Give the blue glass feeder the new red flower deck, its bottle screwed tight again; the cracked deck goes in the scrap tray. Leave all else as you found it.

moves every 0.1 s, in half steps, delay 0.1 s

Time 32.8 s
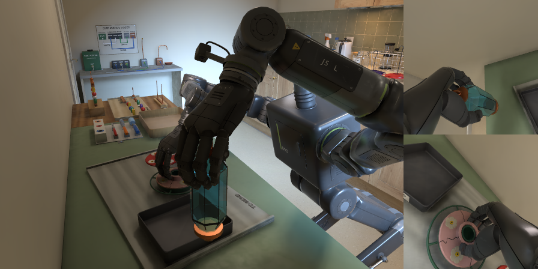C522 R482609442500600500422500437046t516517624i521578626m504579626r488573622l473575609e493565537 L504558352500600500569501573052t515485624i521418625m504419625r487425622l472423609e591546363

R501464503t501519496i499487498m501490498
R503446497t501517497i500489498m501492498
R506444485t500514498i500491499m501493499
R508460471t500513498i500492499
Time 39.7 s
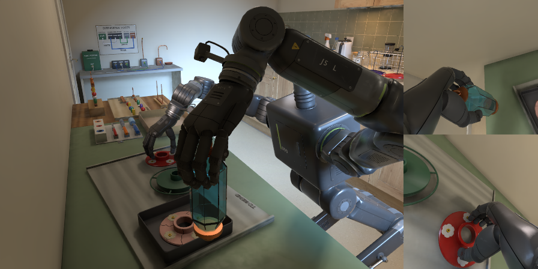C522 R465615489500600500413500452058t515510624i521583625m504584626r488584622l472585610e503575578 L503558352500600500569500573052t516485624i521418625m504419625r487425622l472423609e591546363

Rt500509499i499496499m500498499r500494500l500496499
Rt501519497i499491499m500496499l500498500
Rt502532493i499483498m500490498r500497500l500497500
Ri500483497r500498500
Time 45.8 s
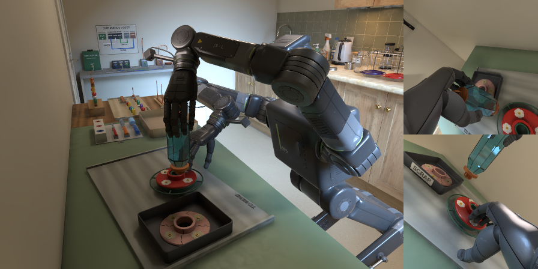C522 R497612457478595478431469434068t515505625i521588626m504588625r488589622l474587610e495570558 L485566424500600500514500599052t515485624i521418626m504419626r487425622l472424609e556532405

R503510499 L484506569500480500500e477500597
L486504555500478500500e484500595
Rm501498501 L490512546500474500500e489508589
Rm501498501 L493526538499472502500e486514574
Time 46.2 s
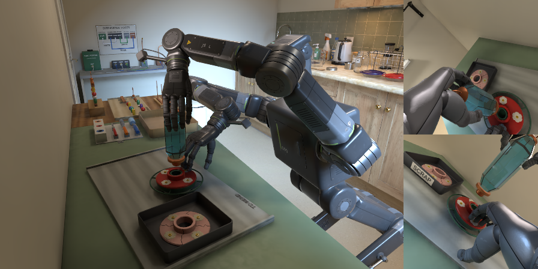C522 R498613458477595478432468435069t515505625i521588626m504590625r488589622l474587610e495571558 L481568438501600500499500600052t515485624i521418626m504419626r487425622l472423609e550532425

L496536524499474502500e486518550
Rm501497501 L498534510502478501500e487516527
Rm500497501 L503522499502486501500e488510512
L503510497
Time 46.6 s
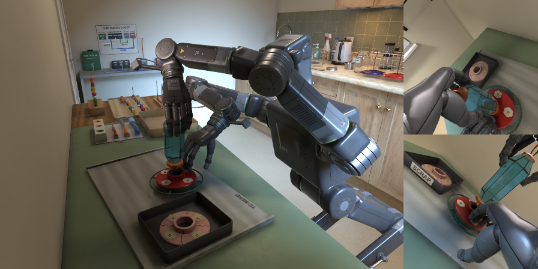C522 R497613458476595477432467435068t515505625i521588626m504590625r488589622l474587610e495571558 L480575443500600500481500598052t515485624i521418626m504419626r487425622l472424609e547535436

R503508499
Rm501497502 L503494499500500500500
hold
Rm501496502
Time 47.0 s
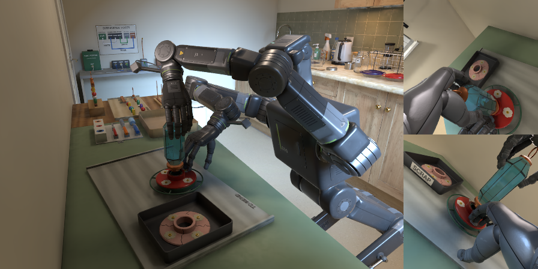C522 R497613458476594477432467435068t515505625i521588626m504589625r488589622l474587610e495571558 L480575443500600500480500598052t515485624i521418626m504419626r487425622l472423609e547536436

hold
Rm500496501
L504498495
L503498493
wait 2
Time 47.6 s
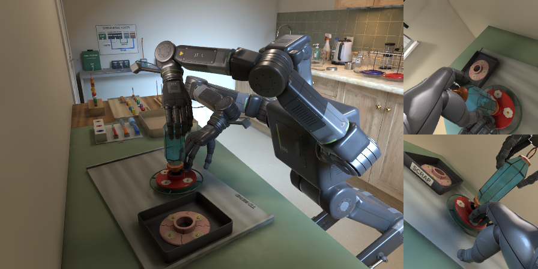C522 R497612457476594477432467435068t515505625i521588626m504589626r488589622l474587610e495571558 L480576443500600500480500598052t515485624i521418626m504419626r487425622l472424609e547535436

hold
L506500496
Rm500495501 L509504495t502479496i499514498m500508498
Rm500495500 L507506494e495502485
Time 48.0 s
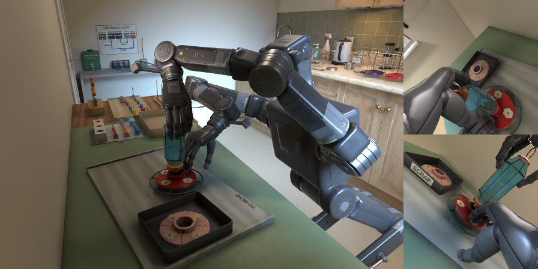C522 R497612457476594477432467435068t515505625i521588626m504589626r488589622l474587610e495571558 L480576442500600500480500598052t515485624i521418626m504419626r487425622l472424609e547535435

L503510497e491508485
L503510499e490510487
L503506499e493508491
L503502499
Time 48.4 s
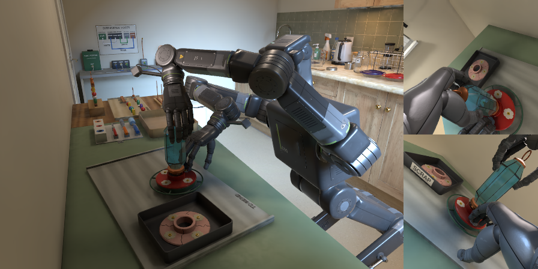C522 R497613457476594477432467435068t515505625i521588626m504589625r488589622l474587610e495571558 L481578442500600500480500598051t516485624i521419626m504419626r487425622l472424609e547536432

Rm500494501
hold
hold
L504502500501540498500t499478496e507492453
Rm500493500 L504502500501582498500e512492403
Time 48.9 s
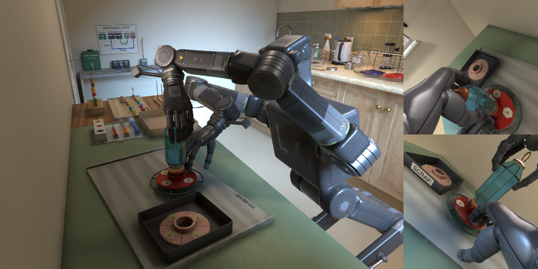C522 R497613457476594477432467434068t515505625i521588626m504590625r488589622l474587610e495571558 L481579442500600500480500598051t517485624i521419626m504420626r487425622l472424609e546536432

L504500500502606501500
L504500500502606501500
Rm500493500 L506500500500606500500t498477496i499514498
L506500500500608500500
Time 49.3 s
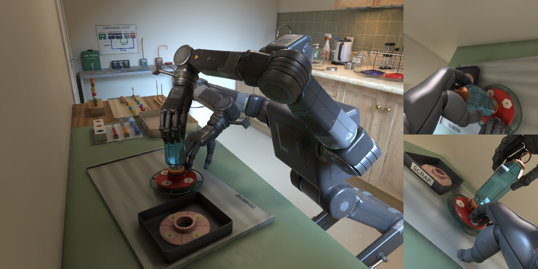C522 R497613457476594477432467434068t515505625i521588626m504589625r488589622l474587610e495571558 L481579442500600500542500591051t518485624i521419625m504420625r487425622l472423609e551534412

L507500499500608500500e530524396
Rm500492501 L507500499503606499500
L507500499503608499500e521548407
L506500496502608501500t497478496
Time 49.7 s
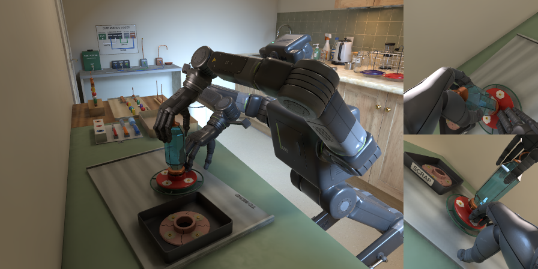C522 R497613457476594477432467434068t515505625i521588626m504589625r488589622l473587610e495571558 L482579443501600500592500538051t517485624i521419625m504419625r487425622l472424609e557538392

L506500496500608500500
Rm500492500 L504500495500606500500
L504500495500606500500e479570467
L502500494503608499500
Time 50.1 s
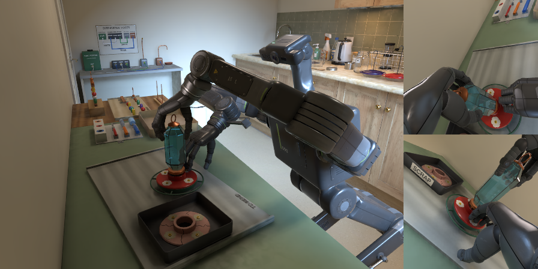C522 R497612457476594477432467435068t515505625i521588626m504589626r488589622l473587610e495571558 L482579443500600499594499466051t516485624i521419625m504419625r487425622l472424609e557551379

L502500494501608498500
L500500494501608498500e448548530
L500500494500606500500
L500502496500600500500t499484497i499511499m501506499e444514566
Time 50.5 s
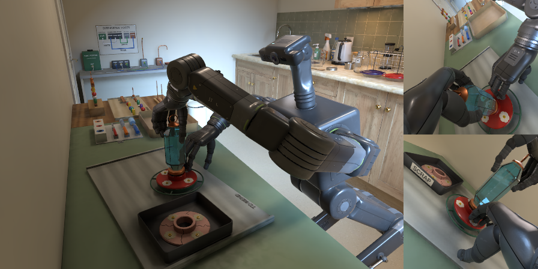C522 R497612457476594477432467435068t515505625i521588626m504589625r488589622l473587610e495571558 L483579442500600499546499411051t516485624i521419625m504419625r487425622l472424609e549562380

L499502497500574500500t500494500i500504500m500502500
L499500497500538500500t500501500i500499500m500499500r500499500l500499500
L498500499500508500500t500501500m500498500r500498500l500498500
L497500501500486500500t499501500i500498500m500498500r500497500l500497500
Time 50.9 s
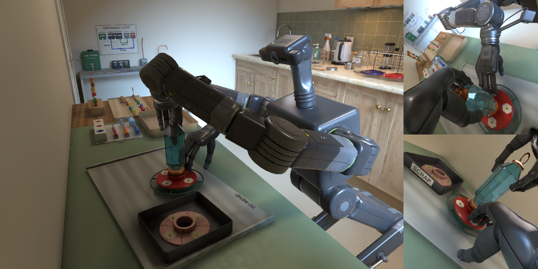C522 R497612457476594477432467434068t515505625i521588626m504589625r488589622l473587610e495571558 L483579441500600500496500400053t517486625i522418625m504418626r487425622l472423609e541564389

Rm499492500 L499498502498452499500t499502500i500498500m500498500r500497500l500497500e527488466
L501498503498418499500t499506500i500495500m500495500r500493500l500493500
Rm499492500 L504496502500400500500t499509500i499494500m500494500r500489500l501490500
L503498503501394503500t499506500i499497500m500496500l501492500e560460454
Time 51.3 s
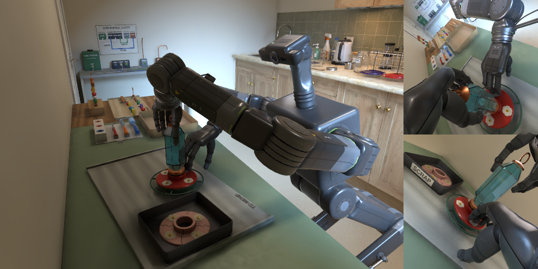C522 R497612457476594477432467434068t515505625i521588626m504588625r488589622l473587610e495571558 L482579442501600499526499403059t516489625i522415625m504415626r487421622l472419609e546562384

L500498504501394503500
L500498504501396503500l500498499
Rm501493500 L500498504502396501500e535430519
L500496504500396500500
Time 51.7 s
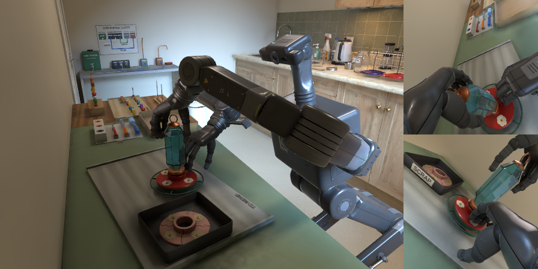C522 R498612457476594477432467434068t515505625i521588626m503588625r488589622l473587610e495571558 L482580442500600499584499446069t515495625i521411625m504411626r487411622l473411609e557553378

L498496504500396500500t500499500l500501501
L497498501499394502500e500436574
L497498501499396502500
L499496502499394502500l500499500
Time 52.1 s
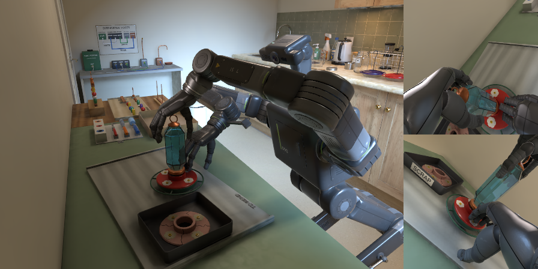C522 R497612457476594477432467434068t515505625i521588626m504588625r488589622l473588610e495571558 L481580442501600500599499515069t515495625i521411625m504411626r487411622l472410609e560539388

L499498502500396500500e460484592
L498498499500394500500
L498500499501396498500
L500498500500398500500
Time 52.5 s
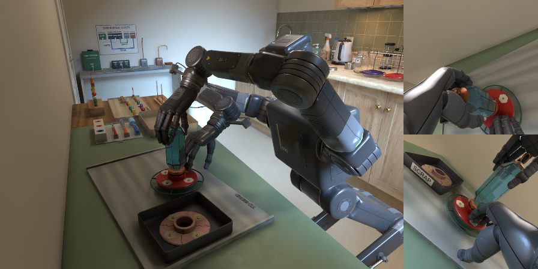C522 R497612457476594477432467434068t515505625i521588626m504588625r488589622l473588610e495571558 L481579442499600500555500583068t515495625i521411625m504411626r487411622l472410609e551534411

Rm500494500 L503500499499404497500e450534579
L503502497499410497500e468522588
L503502497501430498500t500495500i500505500m500506500r500505500l500505500e489504589
Rl499503499 L502496501499458502500t500490500i500511500m500511500r500511500l500511500e502496568
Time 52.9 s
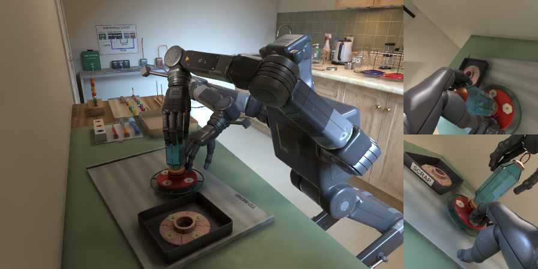C522 R497612457476594477432467434067t515505625i521588626m504588625r488589622l473588610e495571558 L481580442501600500499500600068t515495625i521411625m504411626r487411622l472410609e545537423

L502494501499482502500t500489500i500512500m500512500r500512500l500510500
Rm500494501 L501498498500494500500t500498500i500501500m500500499r500504500l500503499
Lt501489499i500502500m500501499
Lt502477496i500508499m501504498
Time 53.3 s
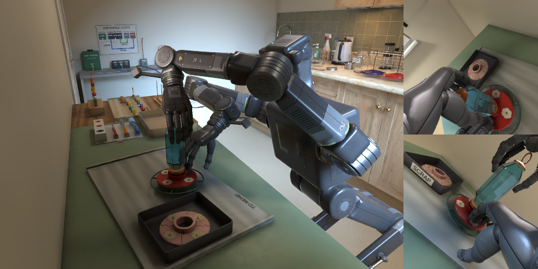C522 R497612457476594477432467434068t515505625i521588626m504588625r488589622l473588610e495571558 L480579442500600500479500598056t514489625i521419626m504417626r487422622l473420610e545537432

L503498499t503471494i500514498m501509498
Rm500495501 L503498497500508500500t503474495i500515498
L503498497500542500500t503471493i499520497m500515498r501505500l500505500e510488454
L503500499501578498500m500514498e514492408
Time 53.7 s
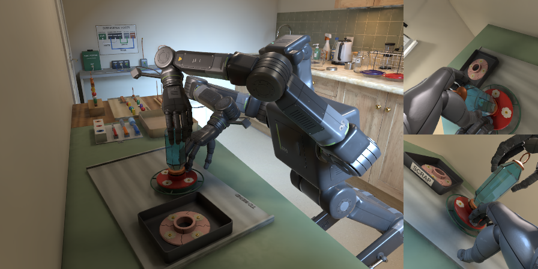C522 R497612457476594477432467435068t515505625i521588626m504588625r488589622l473588610e495571558 L480579442500600500481500598052t515485624i521418625m504417625r487420622l473419610e546537432

L503498499502602501500e519494387
L504498500502606501500t500471493i500518497m500512498r500502500
L504498500500606500500t500472494i500516498m500510498e527508392
L504498500500606500500t499474495i500515498
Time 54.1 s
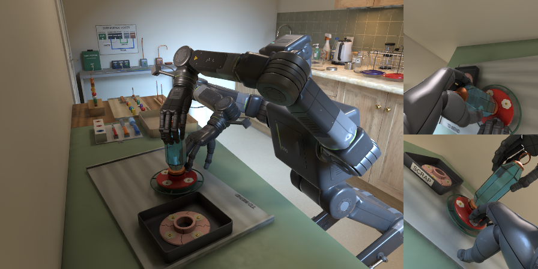C522 R497612457476594477432467435068t515505625i521588626m504588625r488589622l473588610e495571558 L481580443500600500543500591052t517486624i520420625m504419625r488425622l472423610e550535412

L505498498500606500500t499476495i500514498m501509498
L505500498502606501500t499477496i500513499e525538404
L503500497500606500500t498479496i500512498m501508498
L504498495501606498500m500508499
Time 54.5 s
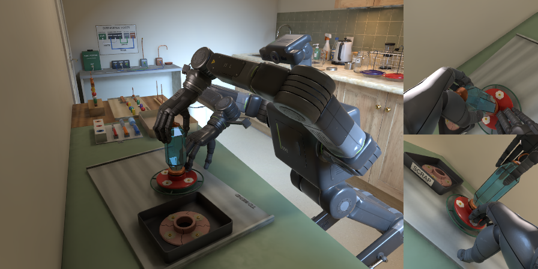C522 R497612457476594477432467435068t515505625i521588626m504588625r488589622l473588610e495571558 L481580443500600499592500538052t517486624i521420626m504419625r488425622l472423610e555540392

L502500494501606498500t498479497e504566434
L502500494503606499500
L502498494503608499500t497478496
L500498494503606499500t497477496
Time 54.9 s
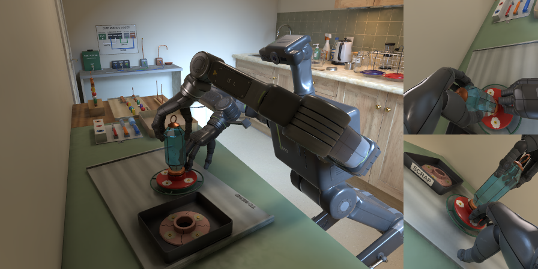C522 R497612457476594477432467435068t515505625i521588626m504589625r488589622l473588610e495571558 L482580443500600499594499466052t517487625i521420625m504419626r488425622l472423610e556552379

Rm500494500 L499500493502606501500e455552514
Rm500493500 L500500496500606500500
L499498497501608498500
Rm500492500 L500498500502600496500t498482497i500510499m500507499e447510569
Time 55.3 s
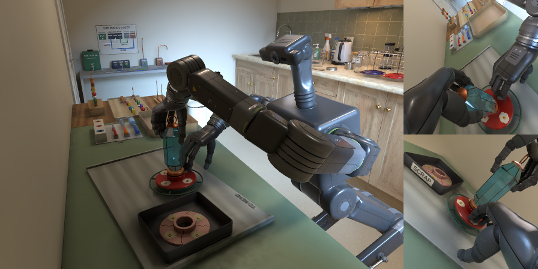C522 R497613457476594477432467434069t515505625i521588626m504590625r488589622l473588610e495571558 L482580441499600499537499407052t516486625i521420625m504419626r488425622l472423610e545565383

L500498500501572498500t500494500i500503500m500502500
Rm500491500 L502498501500538500500t501500500i500499500m500499500r500499500l500499500
L503498503501510498500t501501500i500498500m500499500r500498500l500498500
L503498503501488498500t500501500i500498500m500498500r500497500l500497500
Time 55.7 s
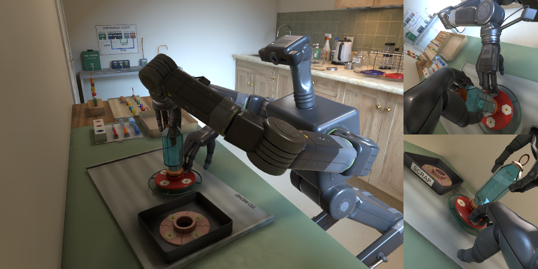C522 R497613457476594477432467434069t515505625i521588626m504590625r488589622l473588610e495571558 L482580441499600500496500400054t516488625i521419625m504418626r488425622l472423610e541565389

L503498503498452499500t500502500i500498500m500497500r500497500l500497500
Rm500491500 L502498501498416499500t500506500i500495500m500495500r500493500l500493500e549484440
L504496502500398500500t500508500i500494500m500494500r500488500l500489499
L503496503502396501500t499506500i500496500
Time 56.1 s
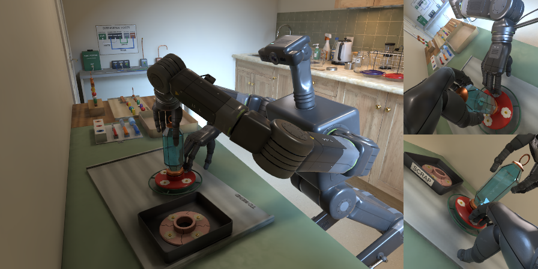C522 R497613457476594477432467434068t515505625i521588626m504589625r488589622l473588610e495571558 L482580442501600499535499406063t516492625i521415625m504414626r488419622l472417610e548562380

Rm499490500 L502498505501396503500t499502500m500499500e550454473
L500500504501396503500t499499500
L500498504502396501500e532432516
L498498504502394501500l500501500
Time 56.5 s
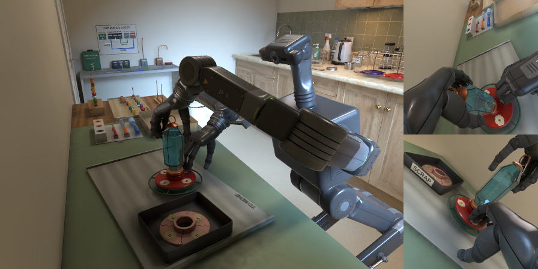C522 R498612457476595477432467434068t515505625i521588626m503589625r488589622l473588609e495571558 L482580442500600500588500453069t515496625i521412625m504411626r488411622l472410609e557551378

L498496504500396500500m500500499
L497498503500396500500e498434573
Rm501490500 L497498503500394500500l501501501
L497498501497394501500
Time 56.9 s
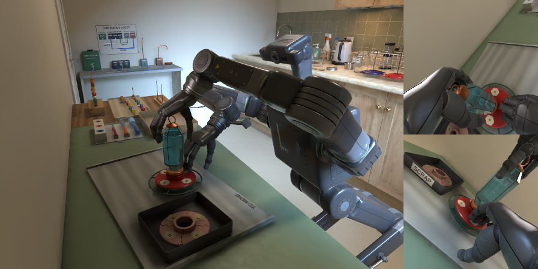C522 R497612457476594477432467434068t515505625i521588626m503589625r488589622l473588609e495571558 L482580443500600501599499515069t515495625i521412625m504412625r488411622l472411609e558541387

L498498499498394499500e472468599
Rm500490499 L500498500500396500500l500498500
L500498500500396500500
L500498500500396500500
